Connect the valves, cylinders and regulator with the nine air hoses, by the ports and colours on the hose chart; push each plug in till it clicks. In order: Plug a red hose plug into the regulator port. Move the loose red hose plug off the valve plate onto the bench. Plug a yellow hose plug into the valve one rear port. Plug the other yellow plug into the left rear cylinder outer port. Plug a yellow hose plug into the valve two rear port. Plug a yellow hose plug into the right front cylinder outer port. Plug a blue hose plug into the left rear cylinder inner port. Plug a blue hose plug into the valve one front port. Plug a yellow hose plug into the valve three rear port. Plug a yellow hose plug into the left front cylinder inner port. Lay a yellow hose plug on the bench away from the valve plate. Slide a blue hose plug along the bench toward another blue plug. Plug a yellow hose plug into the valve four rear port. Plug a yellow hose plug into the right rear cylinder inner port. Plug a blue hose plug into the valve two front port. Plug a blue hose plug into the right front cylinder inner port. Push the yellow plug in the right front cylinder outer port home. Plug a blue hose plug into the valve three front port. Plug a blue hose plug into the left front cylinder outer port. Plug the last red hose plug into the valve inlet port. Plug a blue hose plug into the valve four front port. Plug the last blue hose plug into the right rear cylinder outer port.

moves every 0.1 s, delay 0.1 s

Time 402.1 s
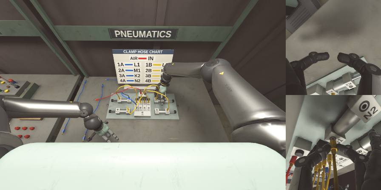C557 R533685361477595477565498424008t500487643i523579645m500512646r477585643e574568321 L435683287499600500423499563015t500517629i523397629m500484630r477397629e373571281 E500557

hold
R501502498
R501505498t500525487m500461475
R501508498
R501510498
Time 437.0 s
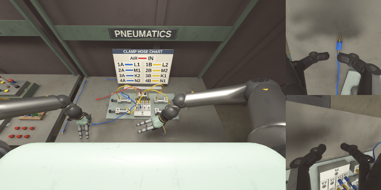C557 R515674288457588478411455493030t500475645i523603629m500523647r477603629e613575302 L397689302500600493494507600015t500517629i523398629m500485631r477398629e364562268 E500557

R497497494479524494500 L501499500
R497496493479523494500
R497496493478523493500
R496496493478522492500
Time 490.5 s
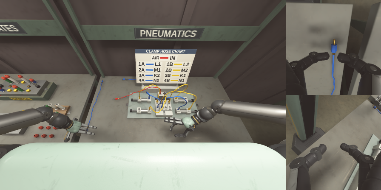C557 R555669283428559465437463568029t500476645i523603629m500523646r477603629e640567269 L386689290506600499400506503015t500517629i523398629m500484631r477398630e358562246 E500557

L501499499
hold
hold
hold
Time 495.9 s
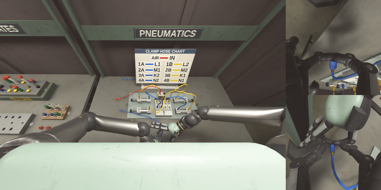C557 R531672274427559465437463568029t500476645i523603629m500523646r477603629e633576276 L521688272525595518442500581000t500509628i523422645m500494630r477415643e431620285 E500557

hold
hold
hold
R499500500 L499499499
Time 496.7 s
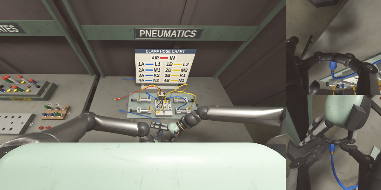C557 R531672274427559465437463568029t500476645i523603629m500523646r477603629e634576276 L521688272525595518442500581000t500509628i523422645m500494630r477415643e431620285 E500557

R496511500506498505500 L499500499
R493522501512496510500
R492527501515495512500
R492525501514496511500
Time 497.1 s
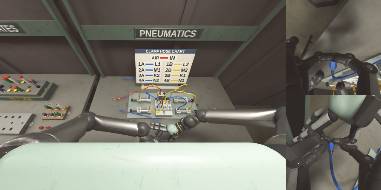C557 R529678275423556468438450561029t500476645i523603629m500523646r477603629e632580276 L521688272525595518442500581000t500509628i523422645m500494630r477415643e430620285 E500557

R495516500509497507500
L499499499
R499499499
hold
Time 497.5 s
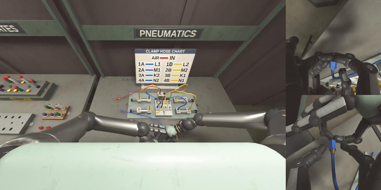C557 R528684275420552471441438552029t500476645i523603629m500523646r477603629e630585276 L521688272525595518442500581000t500509628i523422645m500494630r477415643e430620285 E500557

hold
hold
R498499499
hold
hold
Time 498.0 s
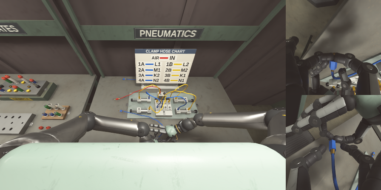C557 R527684275420552471441439552029t500476645i523603629m500523646r477603629e630585276 L521688272525595518442500581000t500509628i523422645m500494630r477415643e430620285 E500557

hold
Rt500503500m500497500
Rt500506500m500494500
Rt500509500m500491500
Rt500503500m500498500
Rt500509497i500498502m500487495r500497502
R499499500t500519492i500496504m500472486r500494505
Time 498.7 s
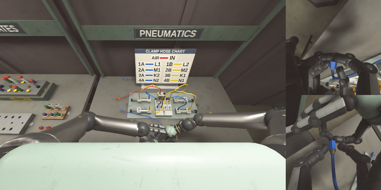C557 R527684275420552471441439552017t500482645i523603629m500516646r477603629e630585276 L521688272525595518442500581000t500509628i523422645m500494630r477415643e430620285 E500557

Rt500529484i500494505m500460473r500494505e499498504
Rt500530483i500493506m500462473r500494505
Rt500530482i500494505m500461472r500494505
Rt500530483i500494505m500461473r500493505
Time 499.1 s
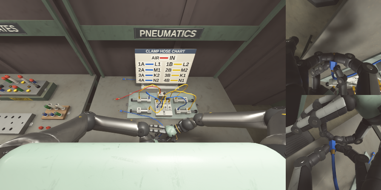C557 R527684275420552471441439552008t500485644i523597634m500510644r477596634e629584277 L521687272525595518442500581000t500509628i523422645m500494630r477415643e430620285 E500557

R499499499i500494504r500493504
Rr500493504
Ri500497502r500493504
Ri500495503r500493504 Lt500491495m500515490r500498499
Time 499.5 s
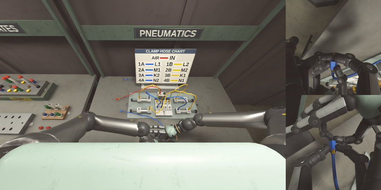C557 R527684275420552471441439552008t500485643i523589639m500510644r477587640e629584277 L521687272525595518442500581000t500509628i523422645m500494630r477415643e430620285 E500557

Rr500493504 Lt500499500m500501500r500499500
Rm500461472r500494503 Lt500501500m500500501
Lm500499500
Ri500498501r500497501 Lt500501499r500501500
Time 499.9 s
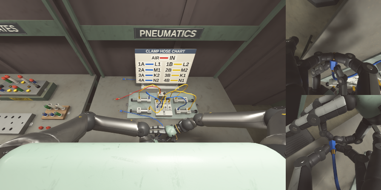C557 R527684275420552471441439552008t500485643i523585642m500510644r477580644e629584277 L521687272525595518442500581000t500510629i523422645m500493631r477415642e430620285 E500557

Lt500501499i500498499m500498499r500500501
Lt500505500i500496498m500493500r500498499
Ri500498501 Lt500509501i500486493m500490500r500490493
Lt500509501i500483490m500493500r500488492
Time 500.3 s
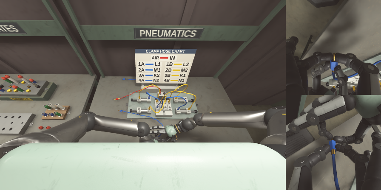C557 R527684275420552471441439552008t500485643i523584643m500511644r477577645e629584277 L521688272525595518442500581004t500512628i523420644m500491630r477414642e430620285 E500557

Lt500504501i500485490r500492494
Ri500498501 Lt500500501i500489492
Lt500498500i500493494r500493494
Lt500498500i500496496m500500501r500493494
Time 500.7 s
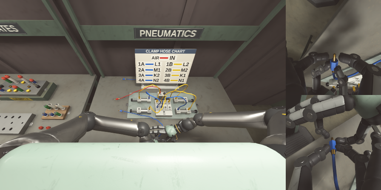C557 R527684275420552471441439552007t500485643i523582644m500511644r477577645e629584277 L521688272525595518442500581017t500519629i523402633m500484630r477405635e430620285 E500557

hold
L495499497
L487499493500501500500i500498498
R501498501502500500500 L476499493500503501500i500495496r500499499
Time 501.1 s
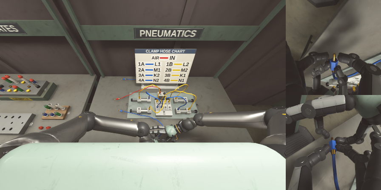C557 R527684275420552471441439552007t500485643i523581644m500511644r477577645e629584277 L520687272525595518442500581016t500517629i523402633m500484631r477398630e430620285 E500557

R505497504504499499500 L466498498500506503500e476490506
R508495509511497497500 L458497503500509505500e472485509
R509494513521493494500 L451496509500512507500
R509493514527490491500 L447495512499513507500i500498498
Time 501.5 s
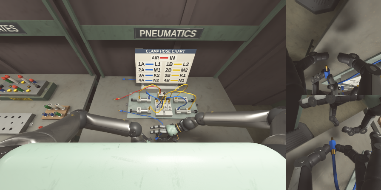C557 R530683277421556474439436546007t500485643i523581644m500511644r477577645e631582277 L507686271523596516449498586016t500517629i523399631m500484631r477398629e420616287 E500557

R508493514528489490500 L445495512499514507500
R507494513527488489500 L445495513499514508500
R507494512526487488500 L447494515498514508500i500498498
R507494513525485487500e501490505 L449492519498515507500
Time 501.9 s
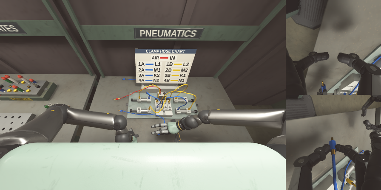C557 R534681284434574488425434508007t500485643i523581644m500511644r477577645e635575275 L484684276515598511468494595015t500517629i523399631m500484631r477398629e401605289 E500557

R508495514524484486500e499491508 L451491524498515507500
R507495514523484485500e497494509 L452490527497514507500
R507495513521484484500 L453489528497514506500
R507494514520483483500 L454489528497514506500
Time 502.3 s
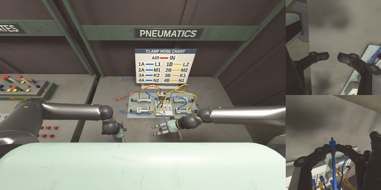C557 R538679291451587504417455468007t500485643i523581644m500511644r477577645e635572277 L462681286507600505491496599015t500517629i523399631m500484631r477398629e386591287 E500557

R507494514519482482500 L454490527497514506500i500497497
R509495520516484484500 L465492521497511504500
R511497530511488487500 L484495510499505502500
R512498538507492491500e490491519
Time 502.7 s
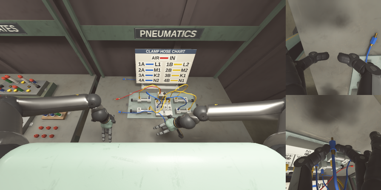C557 R542677298470594518422488438007t500485643i523581644m500511644r477577645e632572283 L444677297501600500511500599015t500517629i523399631m500484631r477398629e377580283 E500557

R512498540503497496500e493490514
R512499540e495491510
R511499540e496493508
R511499541e494494509
